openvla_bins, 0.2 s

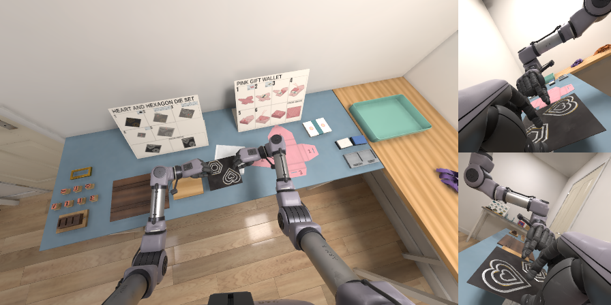R 40 75 783, -52 54 66, -84 -17 -52, 9, tips 15 29 124, 22 64 126, 5 44 75, -11 40 66, -27 38 60. L -104 106 770, 56 28 78, -75 56 35, 10, tips 14 -29 125, 22 -64 125, 5 -44 74, -11 -40 67, -27 -38 60. Base. Head -3 66. Camera 831, 0 -41 -91

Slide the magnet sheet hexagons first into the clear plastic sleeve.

128 128 128 128 128 128 0 128 128 128 128 128 128 128 128 128 128 128 128 128 128 128 128 128 128 128 128 128 0 129 127 128 128 128 128 128 128 128 128 128 128 128 128 128 137 106 122 128 128
